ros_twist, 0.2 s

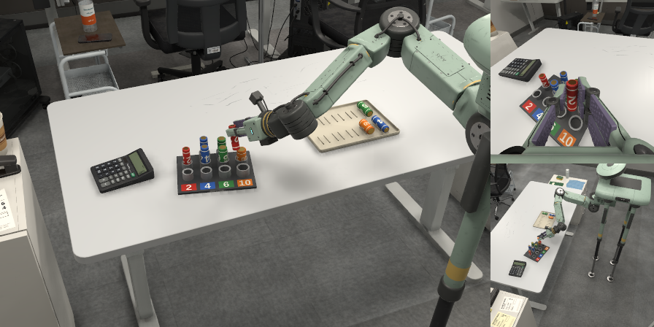R 637 457 141, 78 34 -53, 37 -93 -5, 19. Base. Camera -512 848 956, 75 -27 -61, -35 -94 -1

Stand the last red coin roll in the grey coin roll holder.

twist: {linear: {x: -0.032, y: 0.235, z: -0.042}, angular: {x: 0.18, y: -0.61, z: 0.15}}
gripper: {position: 0.010}
cmd_vel: {linear: {x: 0.000, y: 0.000}, angular: {z: 0.00}}
